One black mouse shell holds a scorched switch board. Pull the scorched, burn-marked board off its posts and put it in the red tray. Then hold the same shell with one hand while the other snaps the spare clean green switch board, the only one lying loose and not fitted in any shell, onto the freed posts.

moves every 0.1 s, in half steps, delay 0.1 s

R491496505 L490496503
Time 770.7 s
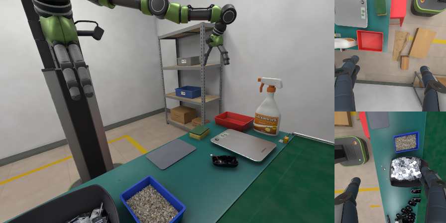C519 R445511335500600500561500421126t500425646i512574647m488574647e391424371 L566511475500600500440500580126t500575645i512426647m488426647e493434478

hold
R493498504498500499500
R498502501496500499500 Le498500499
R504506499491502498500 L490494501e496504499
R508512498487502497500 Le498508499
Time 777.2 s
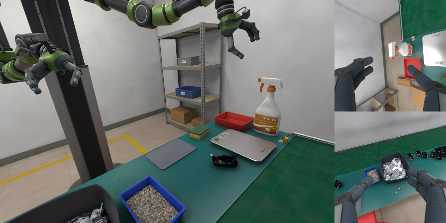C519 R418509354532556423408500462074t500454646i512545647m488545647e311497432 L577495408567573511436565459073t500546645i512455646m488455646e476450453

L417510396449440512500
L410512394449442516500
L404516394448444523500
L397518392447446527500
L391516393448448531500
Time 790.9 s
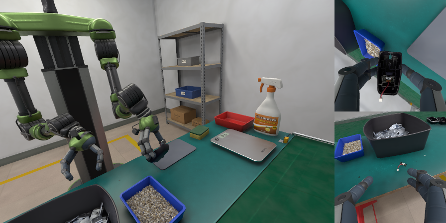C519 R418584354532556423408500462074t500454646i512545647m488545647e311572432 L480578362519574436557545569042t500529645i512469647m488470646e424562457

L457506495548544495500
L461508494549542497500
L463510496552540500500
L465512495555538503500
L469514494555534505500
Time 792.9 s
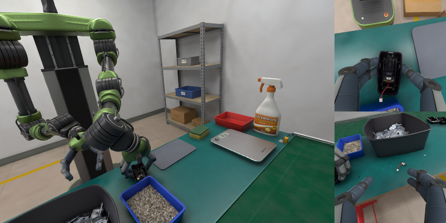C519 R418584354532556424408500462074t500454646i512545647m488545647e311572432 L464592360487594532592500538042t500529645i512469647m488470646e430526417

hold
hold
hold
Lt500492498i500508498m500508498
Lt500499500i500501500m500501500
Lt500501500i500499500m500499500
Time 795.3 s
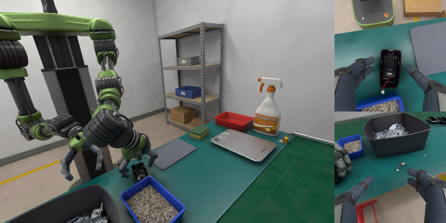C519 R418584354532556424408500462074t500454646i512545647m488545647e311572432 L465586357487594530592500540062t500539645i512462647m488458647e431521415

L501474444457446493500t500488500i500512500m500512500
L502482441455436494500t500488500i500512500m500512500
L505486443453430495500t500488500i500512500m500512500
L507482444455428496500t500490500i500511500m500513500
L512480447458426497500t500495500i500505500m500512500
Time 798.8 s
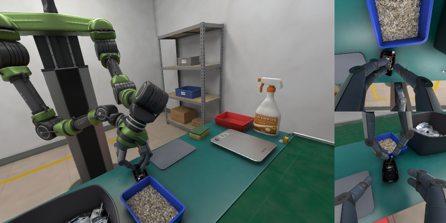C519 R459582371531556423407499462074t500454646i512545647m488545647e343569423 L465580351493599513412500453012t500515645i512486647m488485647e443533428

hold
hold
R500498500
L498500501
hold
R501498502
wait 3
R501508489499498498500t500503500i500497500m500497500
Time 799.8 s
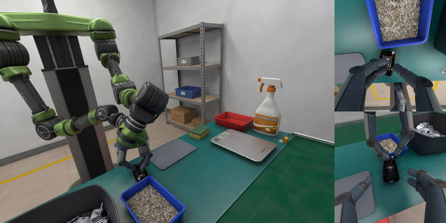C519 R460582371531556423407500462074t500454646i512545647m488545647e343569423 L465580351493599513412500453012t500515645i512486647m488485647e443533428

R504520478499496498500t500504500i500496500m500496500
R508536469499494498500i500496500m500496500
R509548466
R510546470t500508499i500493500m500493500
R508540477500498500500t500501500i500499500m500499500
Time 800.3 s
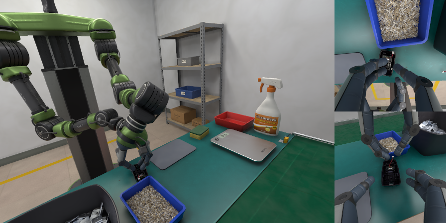C519 R461588366533556424408500460066t500457646i512541647m488541647e343569422 L465580351493599513412500453012t500515645i512486647m488485647e443533428

R504524486t500508499i500493499m500493499
Rt500499500i500501500m500501500
hold
Rt500504500i500496500m500496500
Rt500505500i500495500m500495500
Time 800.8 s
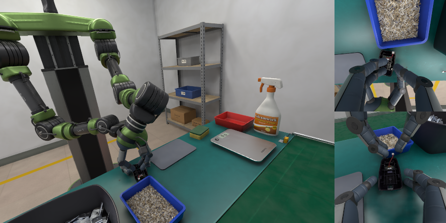C519 R462592363534556424409500459059t500461645i512538647m488537647e344569421 L465580351493599513412500453012t500515645i512486647m488485647e443533428

hold
Rt500505500i500495500m500495500
Rt500505500i500495500m500495500
Rt500505500i500495500m500495500
Rt500505500i500495500m500495500
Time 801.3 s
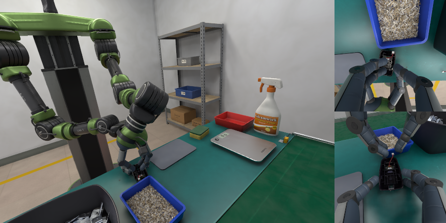C519 R462592363534556424409500459045t500469645i512531647m488532647e344569421 L465580351493599513412500453012t500515645i512486647m488485647e443533428

Rt500499500i500501500m500495500
Rt500504499i500497499m500497499
Rt500510497i500492498m500493498
Rt500517495i500487497m500489497
Rt500516495m500487497
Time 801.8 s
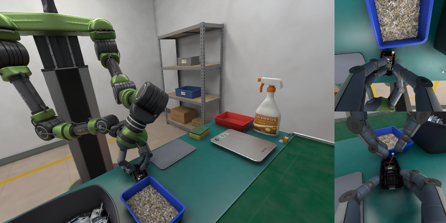C519 R462592363534556424409500459040t500472645i512527646m488531646e344568421 L465580351493599513412500453012t500515645i512486647m488485647e443533428

Rt500515496i500489498m500486497
Rm500485497
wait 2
L499508502499496498500
L499518502499492498500
L497530503499490498500
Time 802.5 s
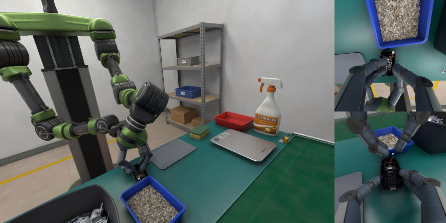C519 R462592364534556424409500459039t500473644i512527646m488531647e344569421 L465580351493599512412500453012t500515645i512486647m488485647e443533428

L498534501500490500500
L498530501500492500500
L498522501
L498514501
L499510502
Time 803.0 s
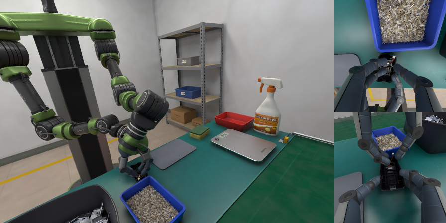C519 R462592364534556424409500459039t500473644i512528646m488531647e344569421 L465587351493599512415500448012t500515645i512486647m488485647e442535429

hold
hold
L498500501
hold
hold
hold
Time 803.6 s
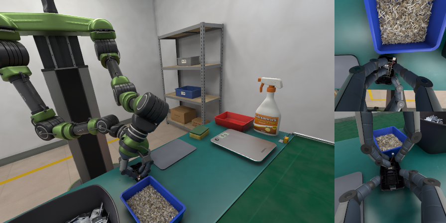C519 R462592364534556424409500459039t500473644i512528646m488531647e344569421 L465588351493599512415500447012t500515645i512486647m488485647e442535429

Lt500496500i500504500m500504500
Lt500495500i500505500m500505500
Lt500495500i500505500m500505500
Lt500495500i500505500m500506500
Lt500495500i500505500m500505500
Lt500495500i500505500m500505500
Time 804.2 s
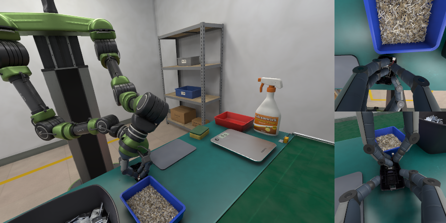C519 R462592364534556424409500459039t500473644i512528646m488531647e344569421 L465588351493599512415500447000t500508645i512492647m488492647e442535429

Lt500497499i500503499m500503499
Lt500497499i500503499m500502499
Lt500496499i500503499m500503499
L501498502t500497499
L502498501i500503499
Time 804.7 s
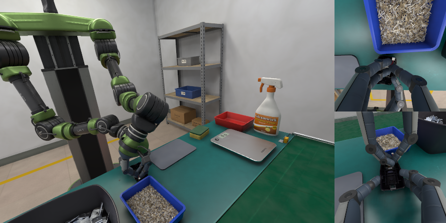C519 R462592364534556424409500459039t500473644i512528646m488531647e344569421 L465588351493599512415500447000t500505645i512494647m488495646e442535429

Li500504499
L501496502t500497499
L497496503i500503499
L491496505
hold
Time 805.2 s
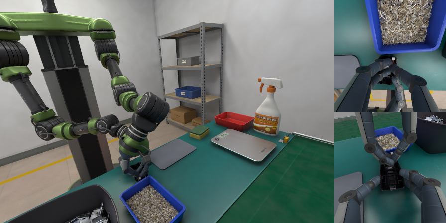C519 R462592364534556424409500459039t500473644i512528646m488531647e344569421 L466588351493599512415500447000t500505645i512495647m488496647e442535429

L493498504
L499496502
L502494501
L502488501
L501482502
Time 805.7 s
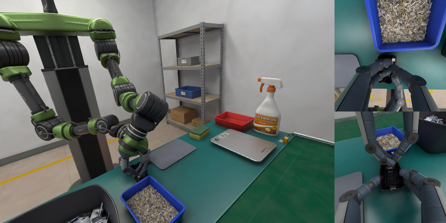C519 R462592364534556424409500459039t500473644i512528646m488531647e344569421 L465587351493599512415500447000t500505645i512495647m488496647e442536430

L501474502
L499470502
L499476502
hold
hold
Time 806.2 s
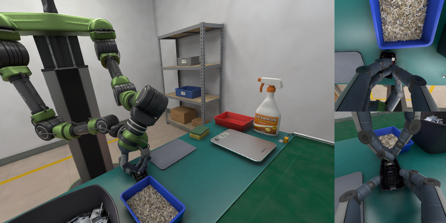C519 R462592364534556424409500459039t500473644i512528646m488531647e344569421 L465583351493599512415500447000t500505645i512495647m488496647e442535430

hold
hold
Rt500507499i500494499m500492498 L506478507497496497500
Rt500499500i500499500m500499500 L517462516490490494500
Rt500499500i500502500m500502500 L544460540480476489500
Rt500498500i500503500m500503500 L572472563473462485500
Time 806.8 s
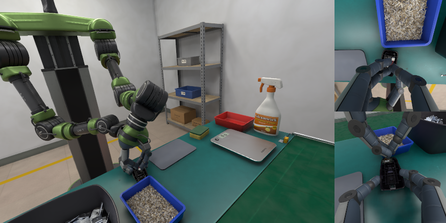C519 R462592364534556424409500459042t500471645i512528646m488532647e344569421 L468578353495600507418500443000t500505645i512495647m488496647e442539433

Rt500497500i500505500m500504500 L594484584470448483500
Rt500491500i500510500m500508500 L607488595471442485500
Rt500488500i500512500m500513499 L617488600474436489500
R497498505i500509500m500514499 L622490603477434492500
R488484522m500512499 L627490604480434495500
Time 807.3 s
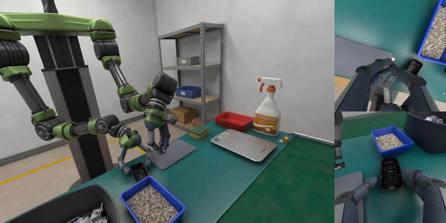C519 R462592364534556424409500459060t500462645i512538646m488539646e344569421 L487576369505599490442494419000t500505645i512495647m488496647e443552449

R476464540t500505501i500495501m500497501 L627490606481434497500
R458440535507504504500t500512501i500488500m500488501 L627490606481434499500
R439426511515508510500i500488500 L627490606482434501500
R418428475524512520500t500512500i500488500m500488500 L629490605484436502500
R403438442530514527500t500512500i500488500m500488500 L631490605484436502500
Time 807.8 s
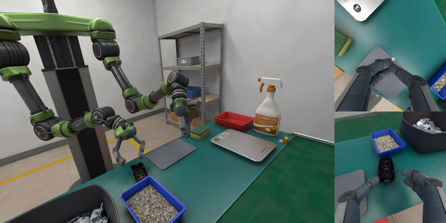C519 R453582367529562427408498462044t500471646i512529647m488534647e340570422 L516574392513597480488481403000t500505645i512495647m488496647e446558466

R393456422534512534500t500513500i500488500m500488500 L631490605485438504500
R388474413538510541500t500508500i500489500m500488500 L629490605485440504500
R385490409542506546500t500506500i500495500m500487500 L629488603485442504500
R387500409545502550500t500501500i500499500m500499500 L629488603483442505500
R395514413548496551500t500506498i500496499m500497499 L629490605483444507500
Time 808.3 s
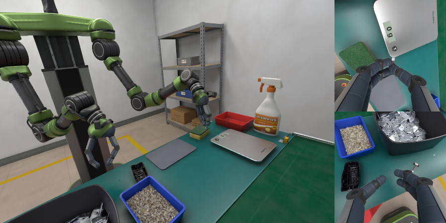C519 R432578351504584445408482465017t500483646i512517647m488518647e346567413 L543572413518595475529471409000t500505645i512495647m488496647e454557474

R408524422549494551500t500501500i500498500m500496500 L629490605483444507500
R431534445540494539500t500505499i500496499m500494499 L629488605484446509500
R455538465526496526500t500509496i500493497m500491497 L629490605484448509500
R475530484514498515500t500499500i500499500m500498500 L629488605484450511500
Ri500501501 L624494602484452511500
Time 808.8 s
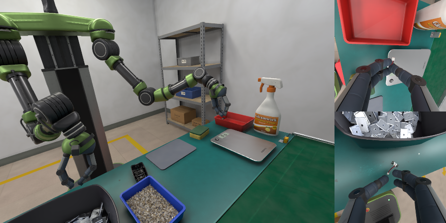C519 R419584341484593466416469456005t500490643i512511645m488513645e351562402 L567571431521594472559465428000t500505645i512495647m488496647e463552480

R496506499 L597530581488462510500
R498502501500500500500i500502501 L563570553493474506500
L530588527
L510580512
L501556504
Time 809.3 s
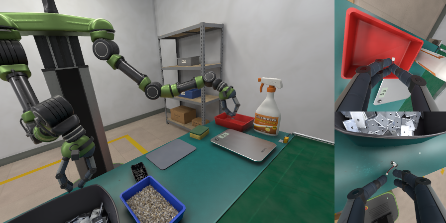C519 R418585341482593468416469455012t500485645i512514647m488514647e351562401 L583582445522593471575465444000t500505645i512495647m488496647e472545485

L496536501
L498518499
hold
hold
L498498501
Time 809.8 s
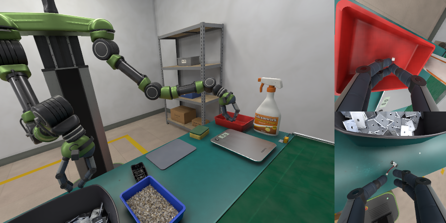C519 R418585341482593467416469455012t500485645i512514647m488514647e351562401 L583588445522593471575465444000t500505645i512495647m488496647e471545485

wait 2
Lt500498499i500502499m500501499
Lt500504500i500496500m500496500
Lt500511500i500490500m500489500
Lt500513500i500488500m500488500
hold
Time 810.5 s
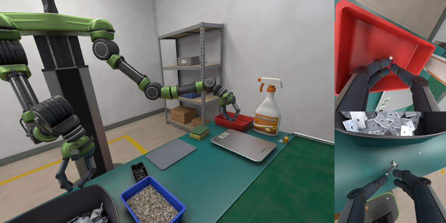C519 R418585341482593467416469455012t500485645i512514647m488514647e351562401 L583588445522593471575464444008t500513645i512488647m488488646e471545485

hold
Li500498500
hold
hold
hold
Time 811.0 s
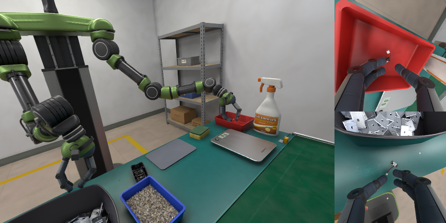C519 R418585341482593467416469455012t500485645i512514647m488514647e351562401 L583588445522593471575464444019t500519645i512483647m488483646e471545485

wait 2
L496478501
L496446501
L483420492501504496500t500508500i500491500m500491500
L458412476504512486500t500517500i500483500m500483500
L424430457511524478500t500524500i500476500m500475500
L391458437514534469500t500521500i500479500m500478500
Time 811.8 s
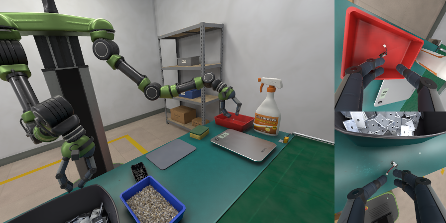C519 R418585341482593467416469455012t500485645i512514647m488514647e351562401 L580576443525592471571462441038t500529646i512473647m488473647e468548484

L369482425519542465500
L354496416519548464500
L350500415521552465500
L350502415519552465500
L349504413520554467500
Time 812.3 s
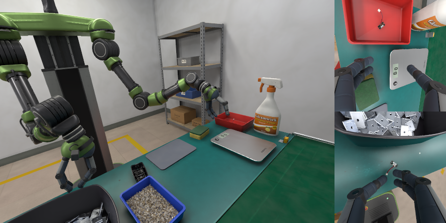C519 R418585341482593467416469455012t500485645i512514647m488514647e351562401 L557573429537589474544458421073t500546646i512456647m488455647e450560481

L351504413518554468500
L351504413518556468500
L352504415517556470500
L352504415517558470500
L352502415515560471500
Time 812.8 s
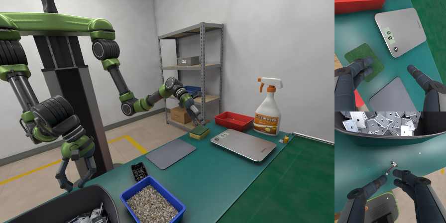C519 R418585341482593467416469455012t500485645i512514647m488514647e351562401 L528574411547583470502465406073t500546646i512456647m488455646e431568482

L352502417513560472500
L352504417511562472500
L352504417510562470500
L354504416508564471500
L354502416506564471500
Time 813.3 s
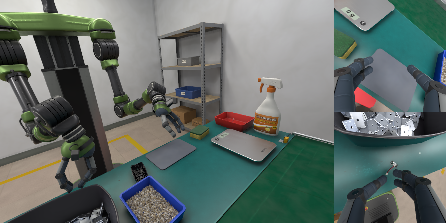C519 R418585341482593467416469455012t500485645i512514647m488514647e351562401 L496575392548576456454480414073t500546646i512456647m488455646e417571484

L355504418505564472500
L355504418503566472500
L357504418503566472500
L376514429502556477500
L413530449500540485500
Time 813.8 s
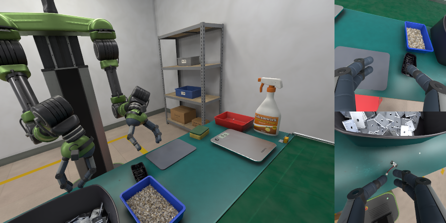C519 R418585341482593467416469455012t500485645i512514647m488514647e351562401 L467576374540569439418496442073t500546646i512456647m488455646e413571484

L451536472500522492500
L478528489
hold
hold
hold
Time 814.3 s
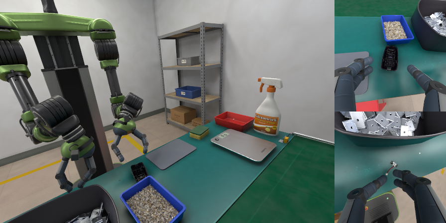C519 R418585341483593467416469455012t500485645i512514647m488514647e351562401 L459581369535567434411501453073t500546646i512456647m488455646e412572484

hold
L504510493501504502500t500496500i500504500m500504500
L510522485499506502500t500497500i500502500m500502500
L514538477499508502500t500492499i500506499m500507500
L517548472t500499500i500500499m500501500
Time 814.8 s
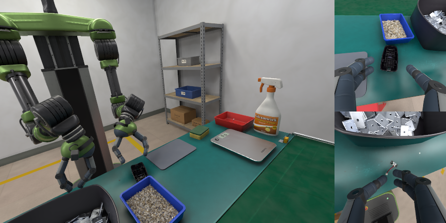C519 R418585341483593467416469455012t500485645i512514647m488514647e351562401 L460584367533567433410500456067t500542645i512458647m488458647e414571483

L514548475500504500500t500495500i500504500m500505500
R498498501 L509542481t500499500i500502500m500502500
Lt500494500i500505500m500504500
L501512496t500501500i500501500m500501500
Lt500501500
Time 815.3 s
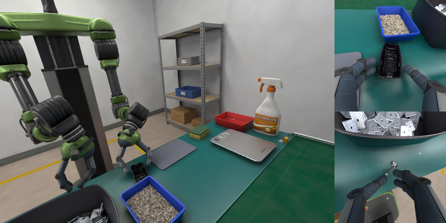C519 R418585340483593467416469455012t500485645i512514647m488514647e351562401 L462592363531567433409500458058t500537645i512463646m488462647e415571480

Lt500496500i500504500m500504500
Lt500495500i500505500m500505500
hold
Lt500495500i500505500m500505500
Lt500495500i500505500m500505500
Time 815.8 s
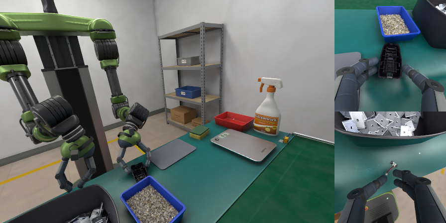C519 R418585340483593467416469455012t500485645i512514647m488514647e351562401 L462592363531567433410500457050t500534645i512467646m488465647e415571480

Lt500495500i500505500m500505500
Lt500495500i500505500m500505500
Lt500501500i500499500m500505500
Lt500501500m500505500
Lt500496499i500503499m500502499
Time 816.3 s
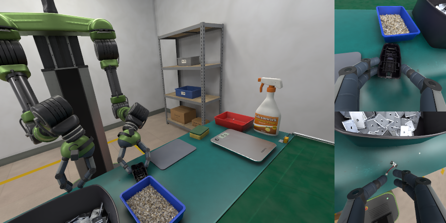C519 R418585340483593467416469455012t500485645i512514647m488514647e351562401 L462592363531567433409500457045t500532646i512469647m488469647e415571480

Lt500488497i500508498m500506498
Lt500482495i500513497m500511497
Lt500483495i500514497m500513497
hold
Lm500514497
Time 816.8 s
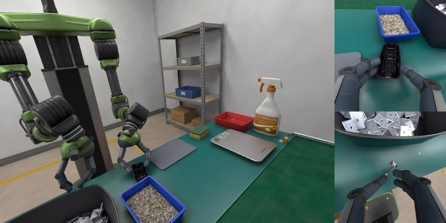C519 R418585340483593467416469455012t500485645i512514647m488514647e351562401 L462591363531567433409500458039t500527644i512472646m488469646e415571480

Li500510498
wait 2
R500506492
R501516481500498500500
R503526472500496500500
R502534468
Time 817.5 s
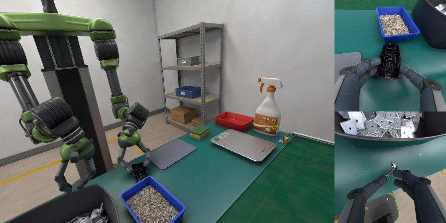C519 R418587339483593468416469455012t500485645i512514647m488514647e352562400 L462591363531567432409500457039t500527644i512472646m488469646e415571480

R502532477
R501526487500498500500
R501518496
R500514500
hold
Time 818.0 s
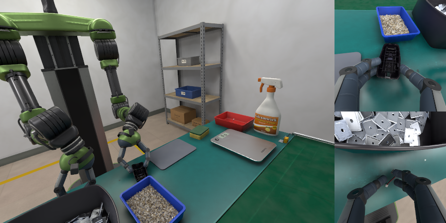C519 R419592335483593467417469453012t500485645i512514647m488514647e352561399 L462591363531567433409500457039t500527644i512472646m488469646e415571480

Rt500499501
Rt500498502
Rt500497502
Rt500496502
hold
Rt500495502
hold
Rt500502501i500495500m500495500
Rt500503501
Ri500495500m500495500
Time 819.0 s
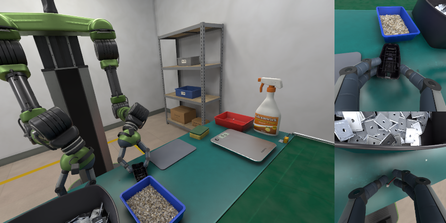C519 R419592335483593467417469453005t500489645i512511647m488512647e352561399 L462591363531567432409500458039t500527644i512472646m488469646e415571480

Rt500503501i500494500m500495500
Rt500503501i500495500m500495500
Rt500503501i500495500m500495500
Rt500502500i500497499m500497499
Rt500502499i500497499m500497499
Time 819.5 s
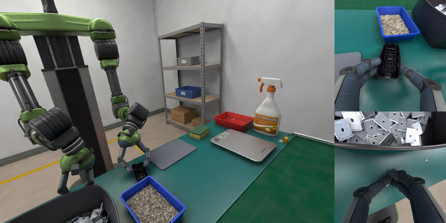C519 R419593335483593467417469453000t500494645i512505647m488506647e352561399 L462591363531567432409500457039t500527644i512472646m488469646e415571480

R496500501t500503499i500497499m500496499
R496496501i500497499m500496499
R496488501
R498480501
R500470500i500497499 Lt500487497m500515496
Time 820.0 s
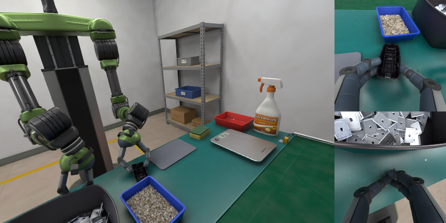C519 R419592335483593467417468453000t500495645i512504647m488505647e351561399 L462591363531567433409500457039t500527644i512472646m488469646e415571480

R500464500
R498466501
R498476501
hold
hold
